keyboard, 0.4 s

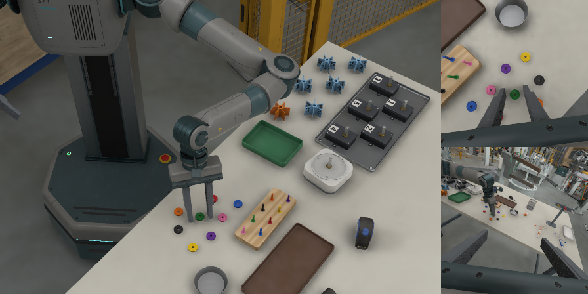R -506 1043 951, 78 50 -38, -35 -15 -93, 128. L -44 1335 923, 7 97 -25, -97 0 -26, 42. Camera 1355, 1 76 66, 100 -1 0

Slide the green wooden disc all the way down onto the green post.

L> f2
